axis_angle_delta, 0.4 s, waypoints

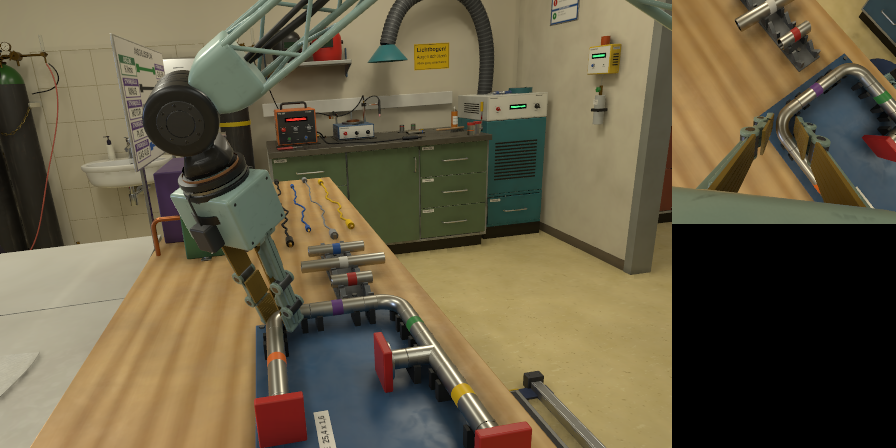R 891 -229 58, -25 -25 -94, -72 70 0, 42. Base. Camera 879 448 394, -13 -95 -29, -99 15 -6

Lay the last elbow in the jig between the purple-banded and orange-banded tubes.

position: 0.4 1.8 8.6; rotation: 0.77 -0.59 -0.25 0.1
base: 0.0 0.0 0.0
